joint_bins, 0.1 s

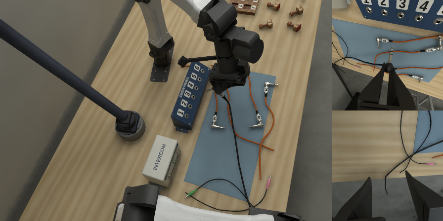R joints 0 23 77 79 88 1, 398 -293 122, 3 4 -100, 3 100 4, 75. L joints 32 -1 104 60 81 20, 293 105 131, 17 -28 -94, 26 94 -24, 12. Camera 319 -324 855, -21 42 -88, 97 17 -16

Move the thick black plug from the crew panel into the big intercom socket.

128 128 128 128 128 128 255 131 139 118 131 115 128 7
